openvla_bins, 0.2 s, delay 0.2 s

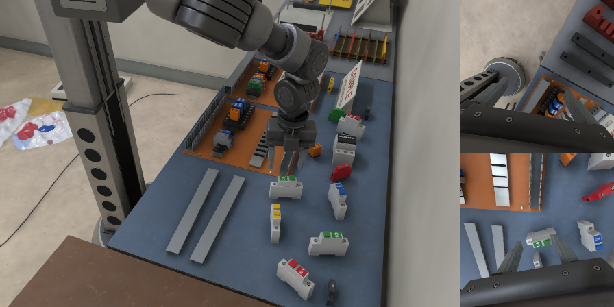R 137 24 900, -1 75 66, 100 5 -4, 61. L 50 -531 1423, -1 75 66, 100 6 -5, 110. Base. Camera 712, 1 -75 -66

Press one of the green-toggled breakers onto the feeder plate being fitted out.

129 130 126 129 126 127 141 128 128 128 128 128 128 255 128 128 128
